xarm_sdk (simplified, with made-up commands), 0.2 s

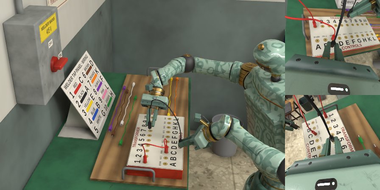R 643 -62 140, 32 65 -69, 89 -45 0, 14. L 547 98 139, 61 -50 -62, -63 -78 0, 14. Base. Camera 938 1218 993, -17 -86 -48, -98 19 1
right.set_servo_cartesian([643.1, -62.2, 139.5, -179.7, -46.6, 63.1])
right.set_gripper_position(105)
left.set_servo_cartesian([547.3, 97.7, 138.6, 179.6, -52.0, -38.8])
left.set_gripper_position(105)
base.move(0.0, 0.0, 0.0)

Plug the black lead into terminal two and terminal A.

right.set_servo_cartesian([642.8, -64.5, 139.6, -179.6, -46.8, 63.0])
right.set_gripper_position(0)
left.set_servo_cartesian([547.0, 95.6, 138.9, 179.9, -51.9, -38.9])
left.set_gripper_position(0)
base.move(2.2, 12.0, 0.7)
